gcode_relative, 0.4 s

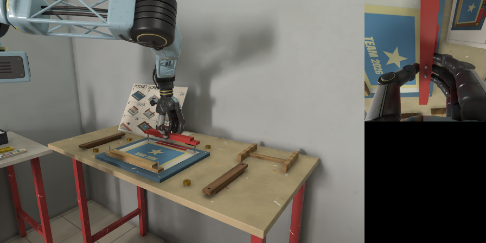R 699 97 81, 6 2 -100, 93 36 6, 24, tips 0 -24 175, 30 23 178, 0 23 177, -30 23 178. Camera 168 -948 433, 48 84 -25, 86 -50 -2

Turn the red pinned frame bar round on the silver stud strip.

G91 G1 X-0.3 Y-0.1 Z-9.5 A0.0 B0.0 C0.0 S9.2
